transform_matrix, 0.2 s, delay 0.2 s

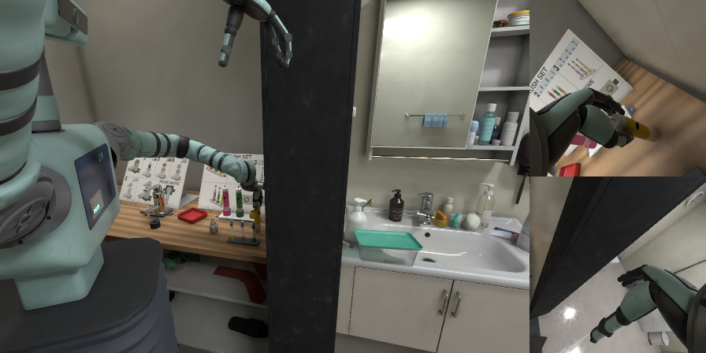R 381 -139 1458, -1 0 -100, 100 0 -1, 81, tips 13 -10 103, 18 89 104, 3 90 105. L 499 362 969, 0 0 -100, -51 -86 0, 28, tips 13 -18 104, 20 -59 105, 5 -60 105. Base. Camera 269 -578 1406, 26 92 -30, 96 -28 -3
right matrix: 0.000 1.000 -0.005 0.381 1.000 0.000 -0.001 -0.139 -0.001 -0.005 -1.000 1.458; gripper: 0.081; thumb: 0.013 -0.010 0.103; index: 0.018 0.089 0.104; middle: 0.003 0.090 0.105
left matrix: 0.860 -0.510 -0.004 0.499 -0.510 -0.860 -0.002 0.362 -0.002 0.004 -1.000 0.969; gripper: 0.028; thumb: 0.013 -0.018 0.104; index: 0.020 -0.059 0.105; middle: 0.005 -0.060 0.105
base: 0.000 0.000 0.000

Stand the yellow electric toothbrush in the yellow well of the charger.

right matrix: 0.000 1.000 -0.005 0.380 1.000 0.000 -0.001 -0.140 -0.001 -0.005 -1.000 1.459
left matrix: 0.860 -0.511 -0.001 0.498 -0.511 -0.860 -0.003 0.362 0.001 0.003 -1.000 0.965; gripper: 0.003; thumb: 0.014 -0.035 0.101; index: 0.019 -0.050 0.104; middle: 0.005 -0.051 0.103
